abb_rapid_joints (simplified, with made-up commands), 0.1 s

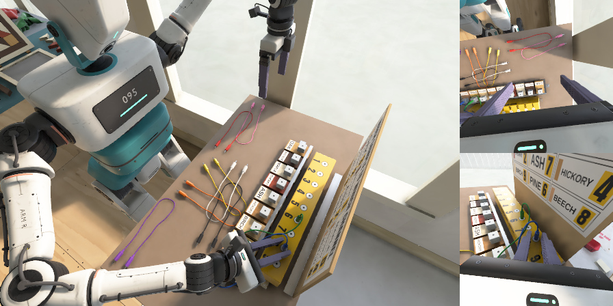R joints 75 38 -91 79 110 -21 145, 653 -54 94, 50 70 -51, 82 -58 0, 26. L joints -22 127 36 102 124 -90 31, 406 345 293, 0 0 -100, 0 100 0, 128. Torso joints 341. Base. Camera 655 -271 788, -35 49 -80, 84 53 -4
T_ROB_R: MoveAbsJ [74.6,38.2,-91.4,79.3,110.4,-21.2,144.9], v10, fine, tool0;
T_ROB_R: g_MoveTo 26.5;
T_ROB_L: MoveAbsJ [-22.5,126.6,35.7,102.1,124.4,-90.3,30.5], v10, fine, tool0;
T_ROB_L: g_MoveTo 128.0;
Set_torso [341.3];
Set_base [0.0,0.0,0.0];

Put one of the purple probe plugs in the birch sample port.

T_ROB_R: MoveAbsJ [75.0,39.0,-91.6,80.3,110.2,-21.3,145.4], v40, fine, tool0;
